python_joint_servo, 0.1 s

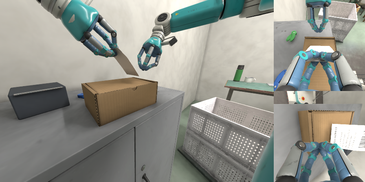R joints 92 92 -90 101 -41 71 153, 425 -332 1034, -3 57 -82, 71 59 38, 5, tips 0 -10 121, 6 0 123, 0 8 122, -7 0 122. L joints 90 16 -58 83 -88 52 -53, 423 -201 1084, 0 -80 -60, -70 -43 57, 2, tips 0 7 121, 8 0 121, 0 -9 121, -8 0 121. Torso joints 415. Base. Head -40 17. Camera 148 -60 1052, 73 -62 -30, -65 -76 0
right.servo_j([1.607, 1.603, -1.565, 1.767, -0.709, 1.238, 2.674])
right.gripper.move(0.005)
right.move_thumb(0.000, -0.010, 0.121)
right.move_index(0.006, 0.000, 0.123)
right.move_middle(0.000, 0.008, 0.122)
right.move_ring(-0.007, 0.000, 0.122)
left.servo_j([1.562, 0.281, -1.008, 1.454, -1.535, 0.908, -0.926])
left.gripper.move(0.002)
left.move_thumb(0.000, 0.007, 0.121)
left.move_index(0.008, 0.000, 0.121)
left.move_middle(0.000, -0.009, 0.121)
left.move_ring(-0.008, 0.000, 0.121)
torso.move(0.415)
base.move(0.000, 0.000, 0.000)
head.move(-0.701, 0.302)

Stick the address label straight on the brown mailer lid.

right.gripper.move(0.000)
right.move_thumb(0.000, -0.009, 0.121)
right.move_index(0.002, 0.000, 0.121)
right.move_middle(0.000, 0.005, 0.121)
right.move_ring(-0.004, 0.000, 0.121)
left.servo_j([1.561, 0.279, -1.010, 1.452, -1.536, 0.907, -0.927])
left.gripper.move(0.000)
left.move_thumb(0.000, 0.003, 0.119)
left.move_index(0.003, 0.000, 0.119)
left.move_middle(-0.001, -0.007, 0.120)
left.move_ring(-0.005, -0.002, 0.120)
